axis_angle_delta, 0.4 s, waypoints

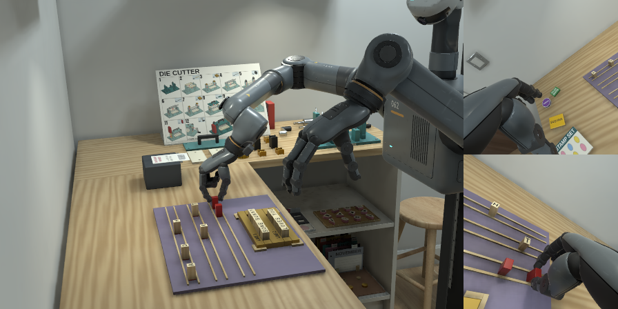R 563 -242 865, 0 1 -100, 94 -34 0, 3, tips 17 33 123, 25 61 125, 6 44 72, -13 40 64. L 504 336 1111, 0 0 -100, -100 0 0, 96, tips 17 13 122, 29 -106 123, 6 -107 125, -18 -107 121. Camera 875 1169 1449, -24 -92 -31, -96 26 -4

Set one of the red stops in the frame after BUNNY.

right position: -0.2 0.3 2.4; rotation: -0.06 0.00 1.00 0.8; gripper: 0.0; thumb: 0.1 0.7 -0.1; index: 0.0 -0.6 -0.2; middle: 0.0 0.1 -0.4; ring: 0.0 0.0 -0.3
left position: 0.0 0.1 0.0
